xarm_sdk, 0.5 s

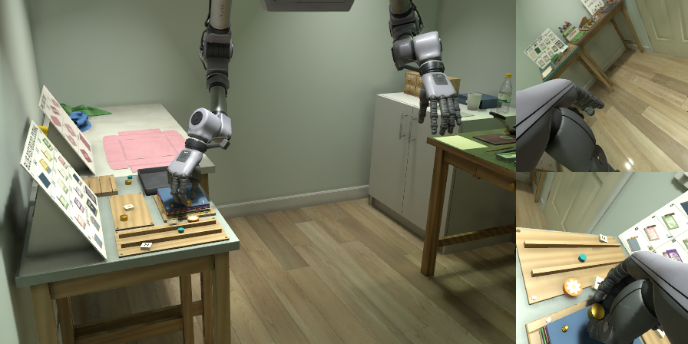R 164 -349 49, -1 -1 -100, 80 -59 -1, 23, tips 14 27 124, 22 66 125, 5 65 125, -11 40 65, -27 38 59. L 217 313 266, 0 0 -100, -100 0 0, 96, tips 15 12 123, 26 -105 124, 5 -106 125, -16 -106 122, -40 -102 103. Base. Camera 1489 -252 595, -94 7 -33, 8 100 0
right.set_servo_cartesian([163.8, -349.2, 49.4, -179.6, 0.8, 53.5])
right.set_gripper_position(208)
right.move_thumb(14.4, 27.3, 123.9)
right.move_index(22.2, 66.1, 125.0)
right.move_middle(5.0, 65.5, 124.6)
right.move_ring(-11.3, 40.4, 65.5)
right.move_little(-27.2, 38.1, 58.7)
left.set_servo_cartesian([216.5, 313.4, 265.7, 179.9, -0.1, -90.0])
left.set_gripper_position(850)
left.move_thumb(15.0, 12.0, 123.1)
left.move_index(25.9, -105.4, 124.4)
left.move_middle(5.0, -106.2, 125.3)
left.move_ring(-16.1, -106.3, 121.7)
left.move_little(-39.7, -102.0, 103.2)
base.move(0.0, 0.0, 0.0)

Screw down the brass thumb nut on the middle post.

right.set_servo_cartesian([163.5, -350.2, 50.4, -180.1, 0.2, 88.7])
right.set_gripper_position(210)
right.move_thumb(14.5, 27.1, 123.9)
right.move_index(22.0, 65.7, 125.0)
right.move_middle(5.0, 66.0, 124.6)
right.move_ring(-11.5, 40.5, 65.5)
right.move_little(-27.3, 37.8, 59.2)
left.set_servo_cartesian([216.9, 313.8, 265.8, 180.0, 0.0, -90.0])
base.move(0.2, 0.0, 0.0)
